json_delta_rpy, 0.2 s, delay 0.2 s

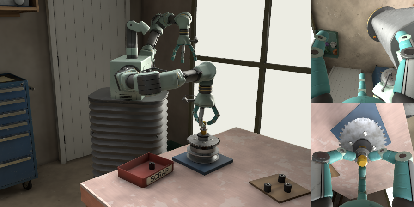R 434 -354 180, 0 -1 -100, 24 97 -1, 30, tips 0 -23 133, 20 11 133, -20 11 133. L 291 248 398, 0 0 -100, 0 -100 0, 142, tips 0 82 147, 71 -41 147, -71 -41 147. Base. Camera 442 -1701 636, -16 95 -26, 99 17 0

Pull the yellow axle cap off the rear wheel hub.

{"right": {"grip": 0.09, "thumb": {"thumb_x": 0.0, "thumb_y": 0.0, "thumb_z": -1.9}, "index": {"index_x": -2.5, "index_y": -1.2, "index_z": -2.9}, "middle": {"middle_x": 2.4, "middle_y": -1.2, "middle_z": -2.9}}}
